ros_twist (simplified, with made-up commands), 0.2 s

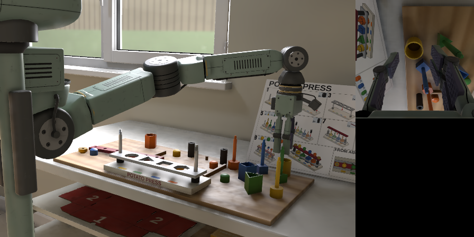R 821 -291 902, 0 0 -100, -99 -11 0, 55. Base. Camera -202 -748 1184, 75 63 -19, 65 -76 3

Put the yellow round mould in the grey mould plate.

twist: {linear: {x: 0.003, y: 0.001, z: -0.008}, angular: {x: 0.00, y: 0.00, z: 0.00}}
gripper: {position: 0.055}
cmd_vel: {linear: {x: 0.000, y: 0.000}, angular: {z: 0.00}}
